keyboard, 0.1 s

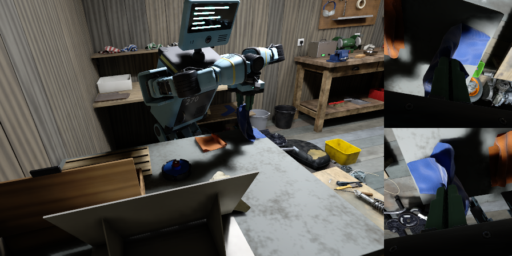R 243 375 1012, -2 100 10, -96 0 -28, 3. L 220 392 1102, 3 99 -11, 96 0 27, 2. Base. Camera 558, -3 42 91, 100 7 0

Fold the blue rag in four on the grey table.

R> a12 f9 s3 z2 L> a12 f9 s3 x1
